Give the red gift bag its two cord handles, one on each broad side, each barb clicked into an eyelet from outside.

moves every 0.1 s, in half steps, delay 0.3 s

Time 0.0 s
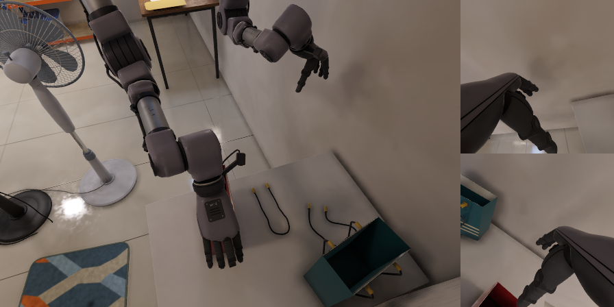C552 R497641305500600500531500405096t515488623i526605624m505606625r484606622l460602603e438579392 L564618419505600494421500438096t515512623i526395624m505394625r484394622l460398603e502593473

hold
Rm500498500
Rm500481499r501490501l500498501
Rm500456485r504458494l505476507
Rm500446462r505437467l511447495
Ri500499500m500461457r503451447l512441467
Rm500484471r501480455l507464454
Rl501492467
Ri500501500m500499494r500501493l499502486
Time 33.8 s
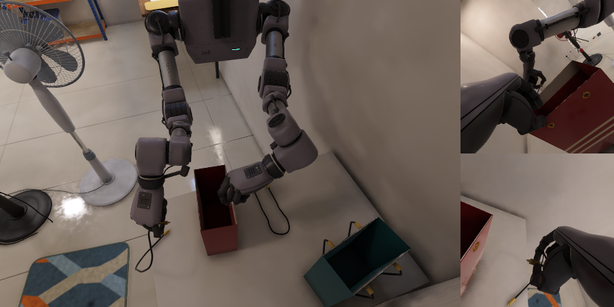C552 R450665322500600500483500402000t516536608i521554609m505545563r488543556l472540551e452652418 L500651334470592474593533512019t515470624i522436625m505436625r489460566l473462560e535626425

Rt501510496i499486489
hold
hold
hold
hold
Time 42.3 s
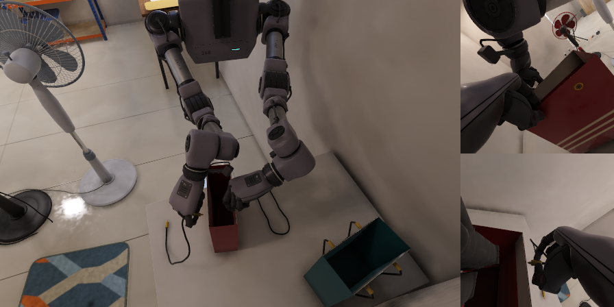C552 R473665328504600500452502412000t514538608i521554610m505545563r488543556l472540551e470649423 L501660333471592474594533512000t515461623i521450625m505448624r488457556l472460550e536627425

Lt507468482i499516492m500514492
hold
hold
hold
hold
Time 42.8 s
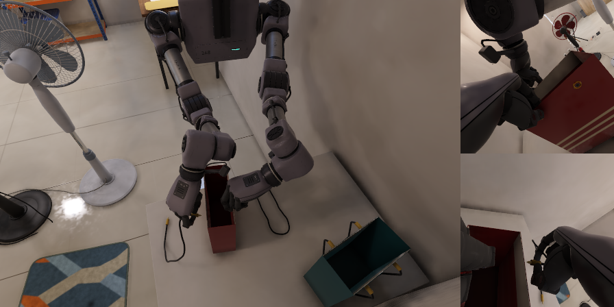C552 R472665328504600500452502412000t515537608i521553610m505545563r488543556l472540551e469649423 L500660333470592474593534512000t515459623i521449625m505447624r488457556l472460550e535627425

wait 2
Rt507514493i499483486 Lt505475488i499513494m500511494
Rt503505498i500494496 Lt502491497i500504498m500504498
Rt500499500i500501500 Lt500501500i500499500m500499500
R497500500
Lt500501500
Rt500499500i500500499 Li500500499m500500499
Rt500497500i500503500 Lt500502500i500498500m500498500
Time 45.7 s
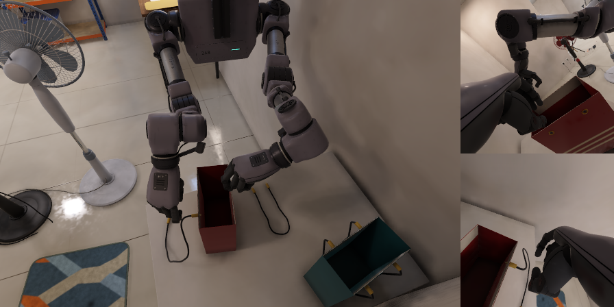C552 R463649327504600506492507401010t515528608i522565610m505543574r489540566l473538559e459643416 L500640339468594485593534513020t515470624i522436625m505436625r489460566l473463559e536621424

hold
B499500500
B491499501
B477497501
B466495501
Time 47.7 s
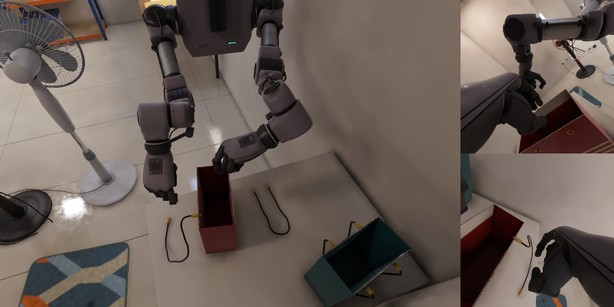C552 R458655342504600507506506400010t515528608i522565610m505543574r489540566l473538559e452648430 L497640352469594484593534514020t515470624i522436625m505436625r489460566l473463559e532622438

R480546516496460501500
R481542515494458503500
R481540515494458505500
R480540514494460505500
R480540514494460505500
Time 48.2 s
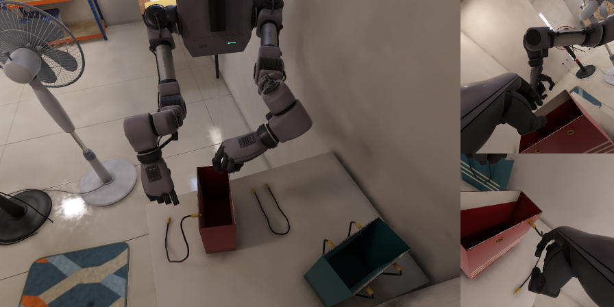C552 R452667345500600503542502409010t515528608i522565610m505543574r489540566l473538559e442658434 L497640352469594484593534514020t515470624i522436625m505436625r489460566l473463559e532622438

R481538509496460504500
R481536506496462504500
R481534504494462505500
R483534499493460504500
R483532497493462501500
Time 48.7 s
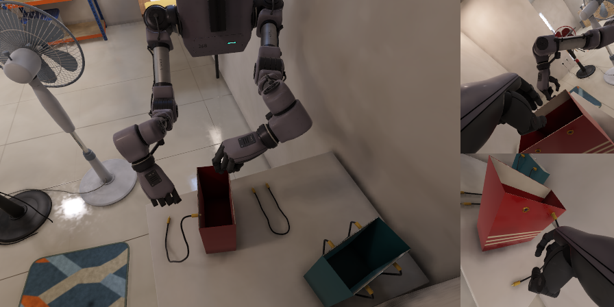C552 R447677348494600496573501432010t515528608i522565610m505543574r489540566l473538559e433663437 L497640352469594484593534514020t515470624i522436625m505436625r489460566l473463559e532622438

R485528492490462498500
R486526488489464497500
R488530484489466494500
R489534483489470494500
R491544484490478495500
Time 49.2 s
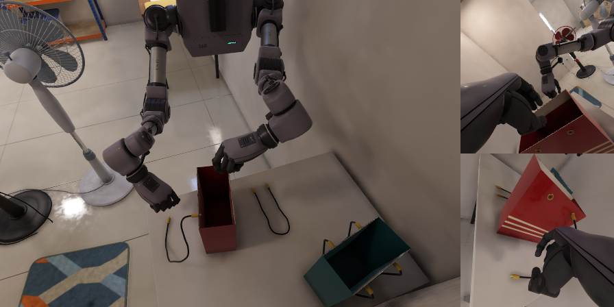C552 R443686346496599486593498462010t515528608i522565610m505543574r489540566l473538559e425662436 L497640352469594484593534514020t515470624i522436625m505436625r489460566l473463559e532622438

R496552487493486496500
R499556490496492496500
R500552492
R500540494
R500530497
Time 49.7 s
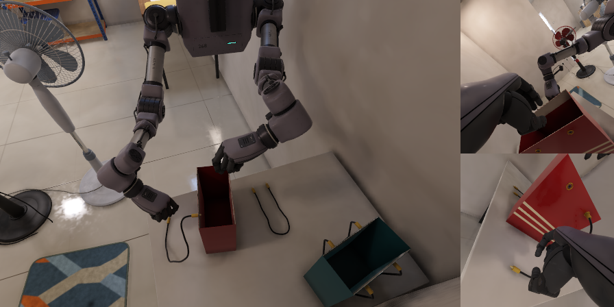C552 R441698342505598479598491481010t515528608i522565610m505543574r489540566l473538559e423658433 L497640352469594484593533514020t515470624i522436625m505436625r489460566l473463559e532622438

R500516500
hold
hold
R501502501500504500500
R501506501500510500500
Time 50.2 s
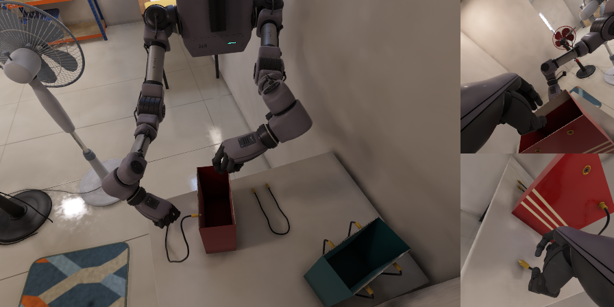C552 R441705342505597478598491481010t515528608i522565610m505543574r489540566l473538559e423658433 L497640352469594484593533514020t515470624i522436625m505436625r489460566l473463559e532622438

R500508503500516500500
R498508504500518500500
R498508504500518500500
R500508503500518500500
R500508503500518500500
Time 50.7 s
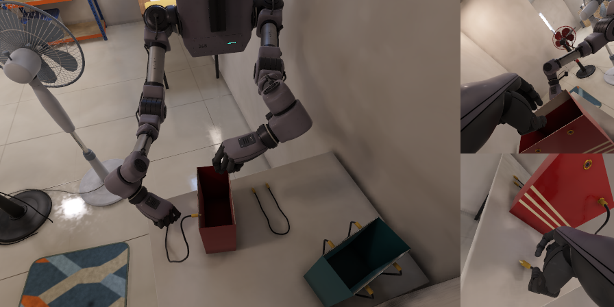C552 R441707342502598478595491469010t515528608i522565610m505543574r489540566l473538559e423662436 L497640352469594484593533514020t515470624i522436625m505436625r489460566l473463559e532622438

R500508503501516501500
R499508501501512501500
R500510500500506500500
R500512500
R500512500
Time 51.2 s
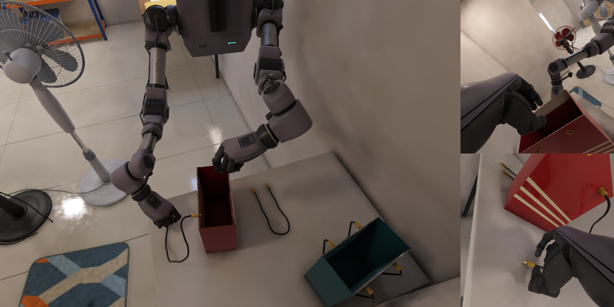C552 R441709343499598479590492456010t515528608i522565610m505543574r489540566l473538559e424667441 L497640352469594484593533514020t515470624i522436625m505436625r489460566l473463559e532622438

R500510500
R500510500
R500510500
R501508501
R500506500
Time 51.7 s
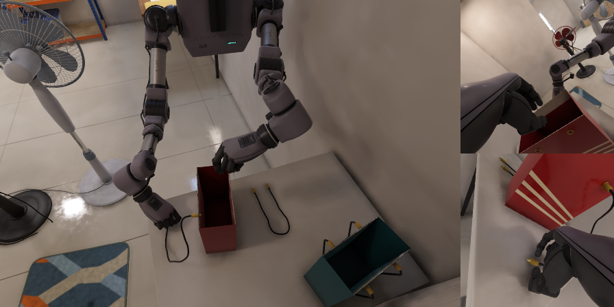C552 R441711343499598479590492456010t515528608i522565610m505543574r489540566l473538559e424667441 L497640352469594484593533514020t515470624i522436625m505436625r489460566l473463559e532622438

R500506500
R500508500
R500500500t500499501
hold
Rt500499502
hold
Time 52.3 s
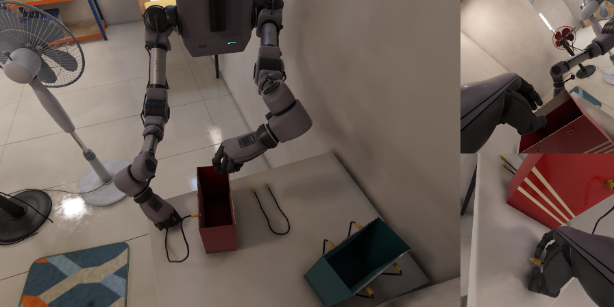C552 R441713343499598478590492456010t515529607i522564609m505543574r489540566l473538559e425667441 L497640352469594484593534514020t515470624i522436625m505436625r489460566l473463559e532622438

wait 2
R500498500i500499500
R500496503t500503500i500496500
R499496501t500505500i499495500
Ri499495500
Ri499495500
Rt500502500i499495500
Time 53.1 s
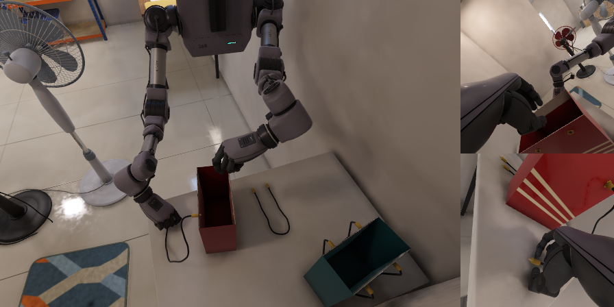C552 R441712343499598479590492456007t515530609i522562610m505543574r489540566l473538559e424668441 L497640352469594484593533514020t515470624i522436625m505436625r489460566l473463559e532622438

Rt500502500i499495500
Rt500503500i500495500
Rt500501498i500498498
Rt501507496i499494495m500500497r500500498l500500498
Rt502511494i499490492r500500497
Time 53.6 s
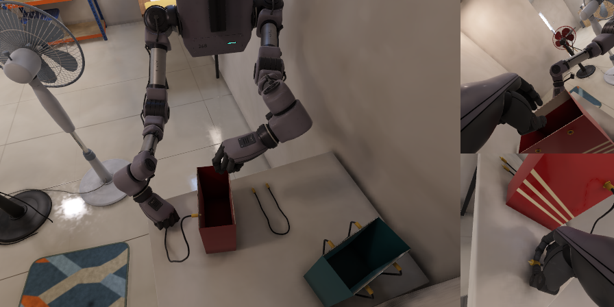C552 R441712343499598479590492456000t515535609i521554611m505543574r489540566l473538559e424668441 L497640352469594484593533514020t515470624i522436625m505436625r489460566l473463559e532622438

Rt502512494i499489493m500500497r500500497l500500497
Rt502514493i499487492m500500497r500500497
Rm500500497r500500497l500500498
Rm500500497r500500497l500500498
R501488501m500500497r500500497l500500498 L500504503501502501500
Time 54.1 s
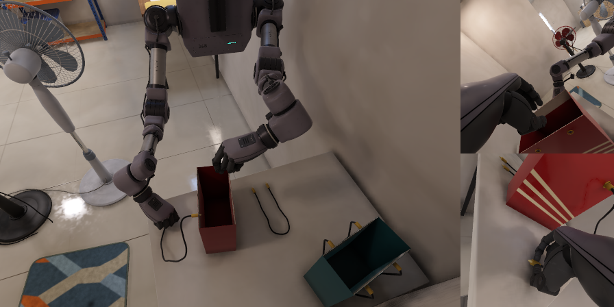C552 R441712343499598479590492456000t515535608i522554609m505543571r489540563l473538557e424668441 L497640352469594484593533514020t515470624i522436625m505436625r489460566l473463559e532622438

R501462504501500501500 L503512509506506503500
R501444513507502502500m500500497r500501497l500501498 L504520513508508503500
R500452535518506505500 L504522516510508502500
R500472558527510508500 L502526517510508502500
R499494572531514512500m500501498r500501499l500501498 L502528517508508500500
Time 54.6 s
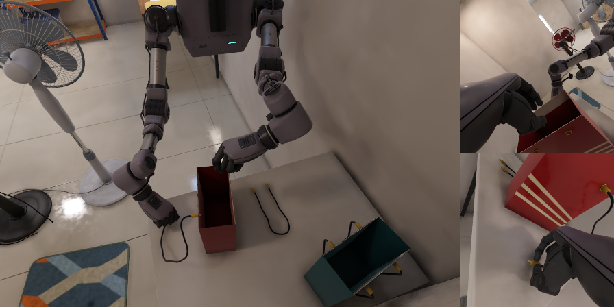C552 R441706344498598479590492456000t515535608i521554610m505543566r488541558l473538554e424668441 L497642353467594487593534512020t515470624i522436625m505436625r489460566l473463559e533621437

R498506576534518512500 L504526513507506499500
R496508575534524512500 L503522506
R496504569529528514500 L500518503
R499496564526532514500
R500486550521534511500
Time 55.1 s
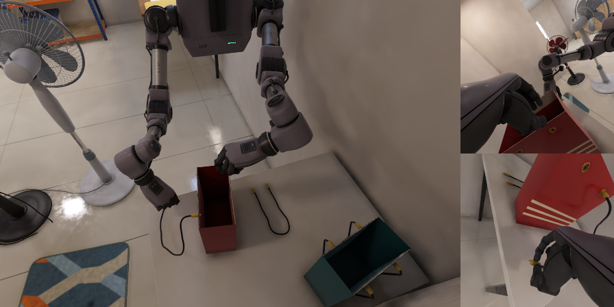C552 R440702361489599505583512445000t515535608i521554610m505544563r488542556l472540551e427674447 L498649357466594497594534509020t515470624i522436625m505436625r489460566l473463559e534621437

R506472527511538506500
R511456506501542504500
R516444485493540501500
R518438467486538497500
R517434454483538494500
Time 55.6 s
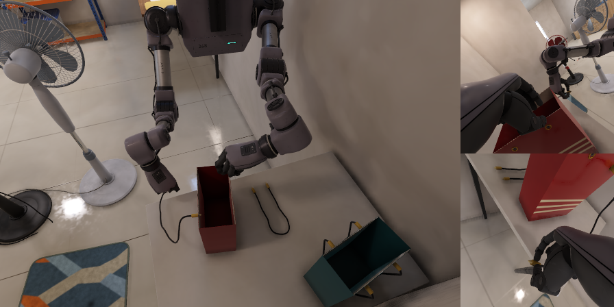C552 R440697375486596526560529425000t514535608i521554610m505544563r488542556l472540551e433677452 L498651358466594497594534509020t515470624i522436625m505436625r489460566l473463559e534623438

R514434448485538495500
R513438447486536497500
R510442447489538500500
R507448449493540501500
R506454456497540503500t504513494i499487491r500501500l500501500
